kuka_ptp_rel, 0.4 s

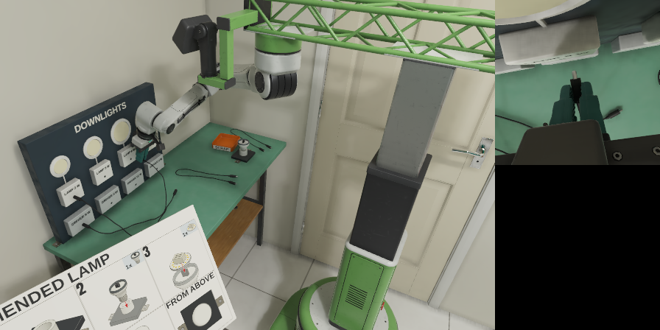R joints 32 77 -113 116 46 -75 89, 830 166 191, 35 3 -94, 9 -100 0, 11. Torso joints 592. Base. Camera -165 960 961, 44 -71 -55, -84 -54 2

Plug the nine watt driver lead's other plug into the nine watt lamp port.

PTP_REL {A1 -2.40, A2 -0.20, A3 0.29, A4 -3.77, A5 0.52, A6 1.62, A7 -0.58}
GRIP(0.0)
